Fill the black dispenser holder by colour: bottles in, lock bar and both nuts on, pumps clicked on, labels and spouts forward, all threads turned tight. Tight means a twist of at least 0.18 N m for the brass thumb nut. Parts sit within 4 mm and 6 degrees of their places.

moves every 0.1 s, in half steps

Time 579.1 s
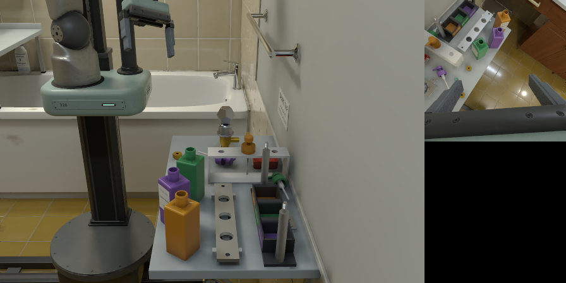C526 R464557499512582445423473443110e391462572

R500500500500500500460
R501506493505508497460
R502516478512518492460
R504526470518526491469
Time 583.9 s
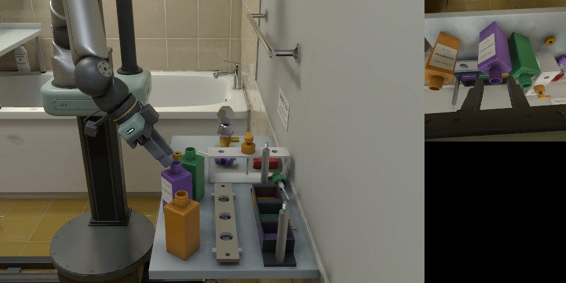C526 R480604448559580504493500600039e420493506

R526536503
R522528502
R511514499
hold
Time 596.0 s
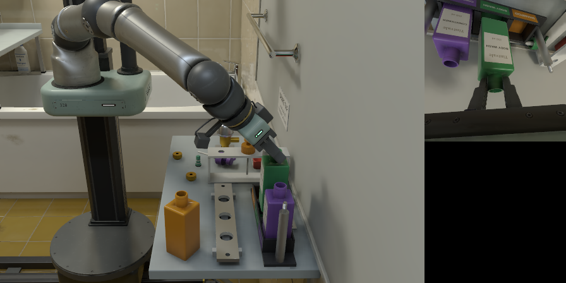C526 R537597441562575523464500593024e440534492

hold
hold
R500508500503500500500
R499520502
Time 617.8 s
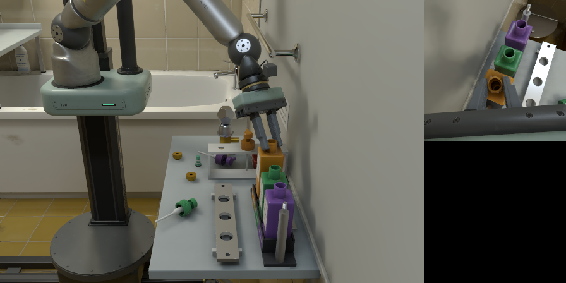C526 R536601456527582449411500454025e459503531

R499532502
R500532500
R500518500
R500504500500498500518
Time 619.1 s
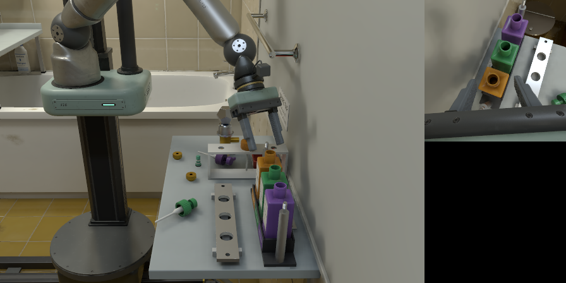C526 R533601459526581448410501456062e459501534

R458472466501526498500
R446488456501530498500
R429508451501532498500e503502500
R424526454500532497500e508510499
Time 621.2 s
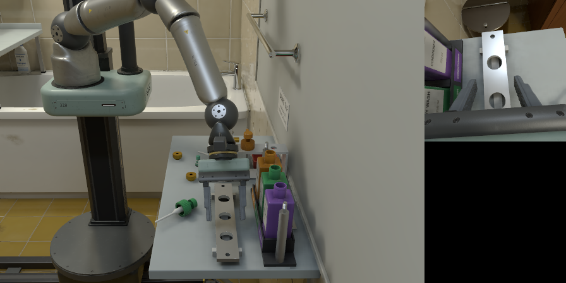C526 R510632432504581442400504498062e468526522

R500522484
R501514493
hold
hold
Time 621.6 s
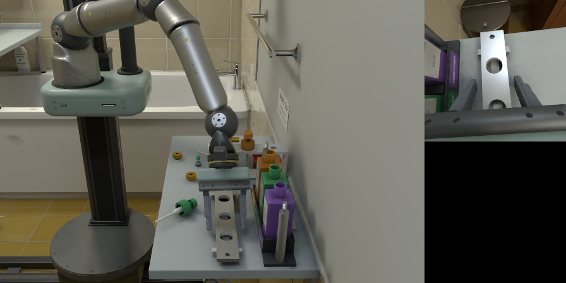C526 R510636429505581442400504498062e468529520

R500500500500500500471
hold
hold
hold
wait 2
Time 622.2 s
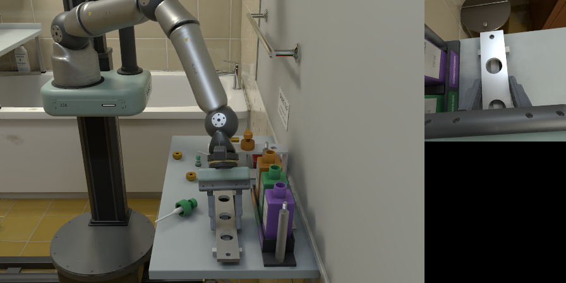C526 R510636429505581442400504498043e468529520

R500480500
R500456500
R500436503
R502426504
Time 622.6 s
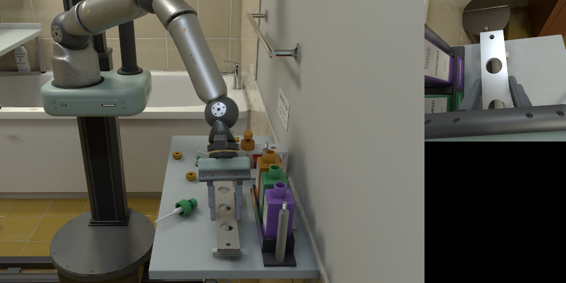C526 R510628430505581441400504498043e465523521

R513416506
R526412503e484458510
R542416498e491476505
R558426495e497496497
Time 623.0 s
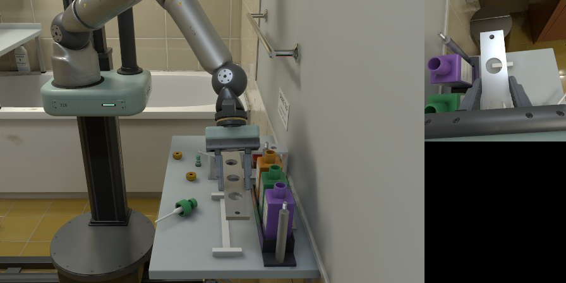C526 R515609430505581442400504498043e462514523

R569440494e508518493
R577456498e516538493
R570474500
R556490501
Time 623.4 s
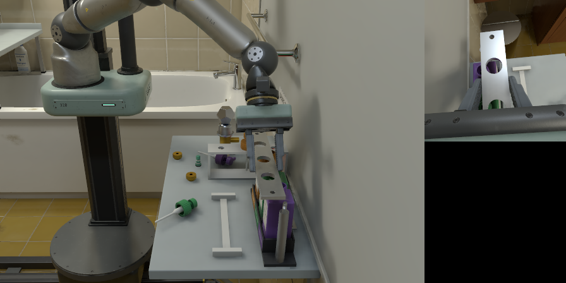C526 R531599430504581442400504498043e465522521

R534506502
R517518501
R506514499
hold
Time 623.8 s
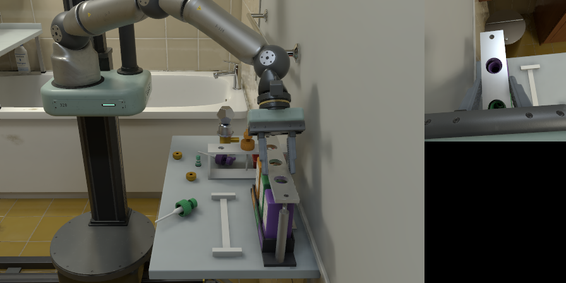C526 R536602430504581442400504498043e467528520

hold
R499506502
R499514502
R500518500
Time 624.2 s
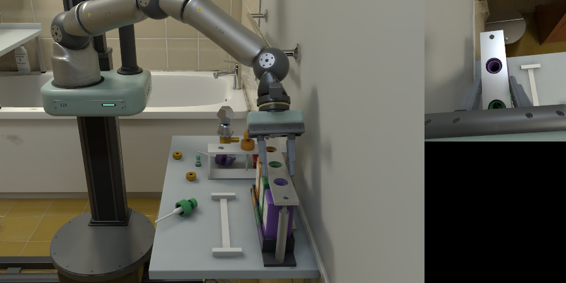C526 R536603430505581442400504498043e467528520

R500518500
R500518500
R499520502
R499514502
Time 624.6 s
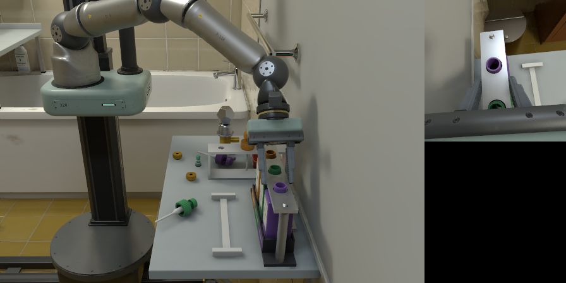C526 R536608430504581442400504498043e468531520

R500504500500500500519
hold
R500500500
hold
hold
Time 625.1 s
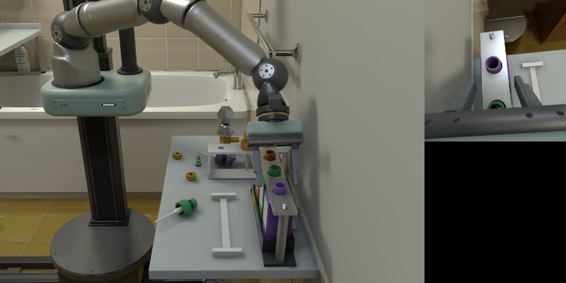C526 R536608430504581442400504498062e468531520

hold
R499480514
R497462529501502498500
R493458538505506494500
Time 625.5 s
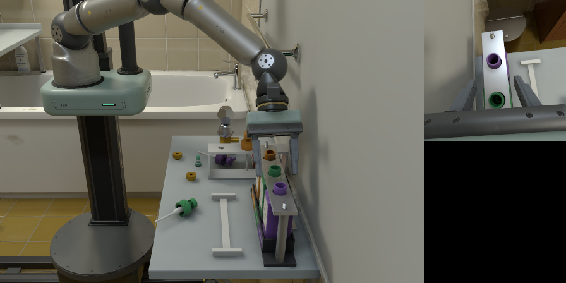C526 R535603434505581442400505499062e467526522

R483468537510512490500
R478480534516518487500
R476492532519522482500
R475498528521524481500
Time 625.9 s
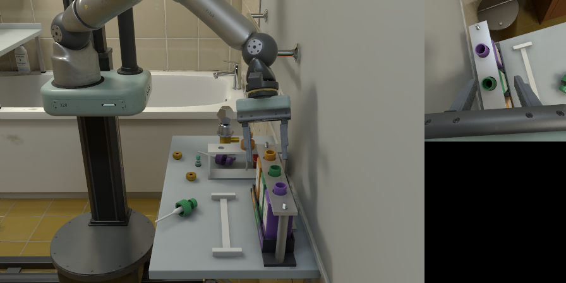C526 R531599441507586450402514512062e463514524

R473496527522524479500
R475496528522524479500
R475498528521524481500
R475498531521522481500
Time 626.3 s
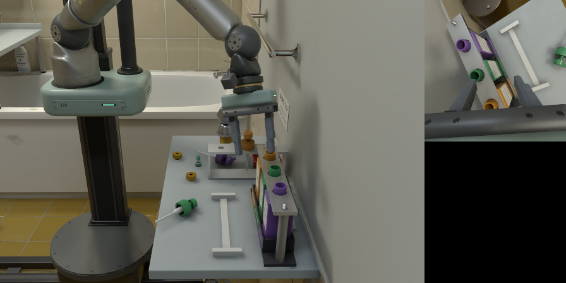C526 R525599448513592464410527535062e456506523

R473498530522522479500
R470500530521524481500
R471504533521524481500
R469506534521522481500
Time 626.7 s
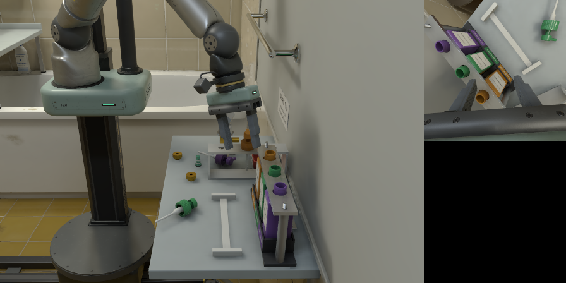C526 R518599455522594476423532555062e448498521

R466508532521522481500
R465510534521524481500
R463512537521524481476e456474490
R461514538522522479500e453476488
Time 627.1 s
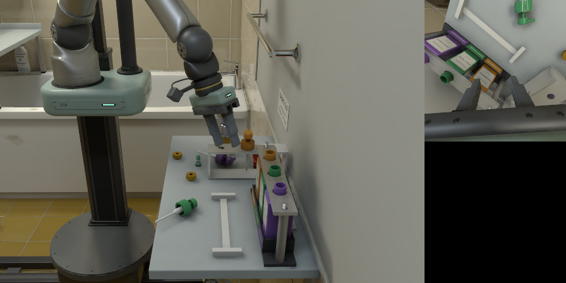C526 R510601463533593486440533573038e438492519

R461516538522522479500e445482482
R460520537521524481500e439488474
R461522538521522481500e434494467
R460528537521522481500
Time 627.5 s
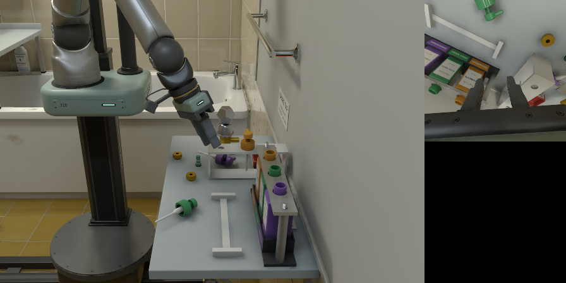C526 R502605470544590492456529585038e425489514

R458534536522522479500
R459540538522522479500
R458544536521524481500
R459546534521524481500
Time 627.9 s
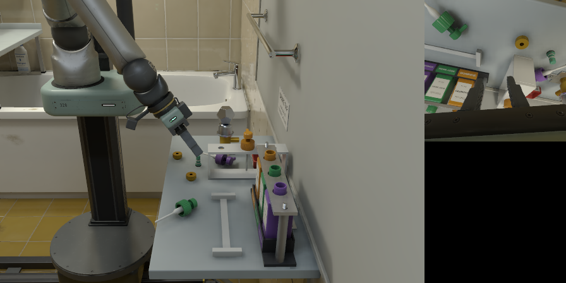C526 R492615479557582497479518596038e406495501

R459550534519522480500
R458552533519522480500
R459552531519522480500
R466544526517518483500
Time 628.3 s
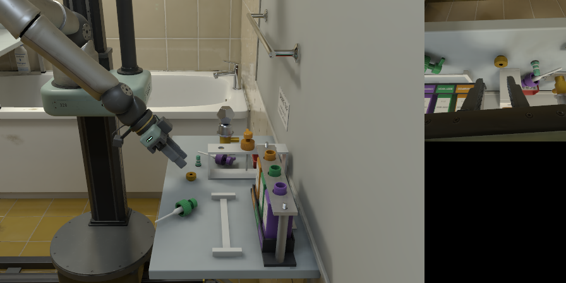C526 R483626486569573498498505600038e380518485

R474532523513514487500
R487518513508508493500
hold
R500502500
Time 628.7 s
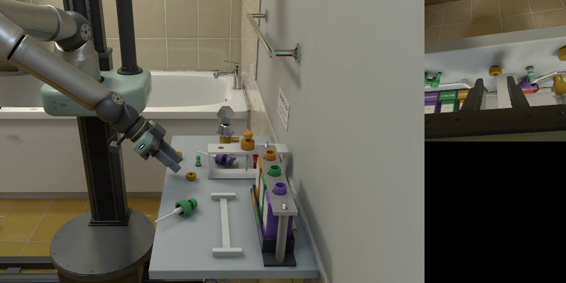C526 R480629488572570498503500600038e369530483

hold
R500502500
R511510499
R521520499
R528526500
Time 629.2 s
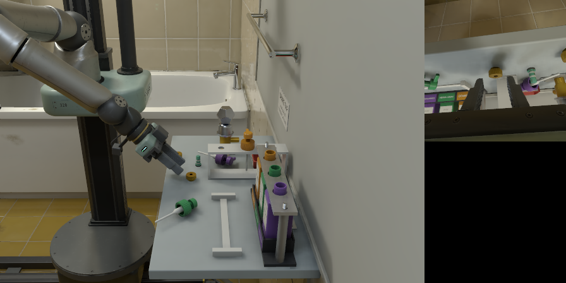C526 R483632488572570498503500600038e372533482

R527526501
R524524499
R518520499
R511510499
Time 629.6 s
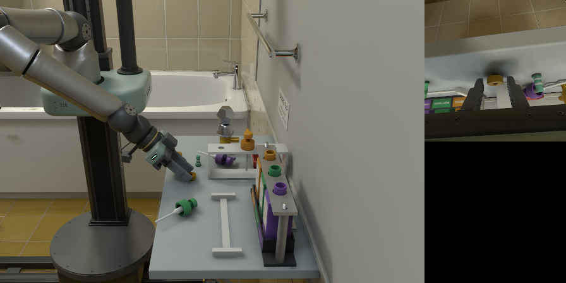C526 R488637488572570498503500600038e377538479

R503504500e494514498
Re493510499
hold
hold
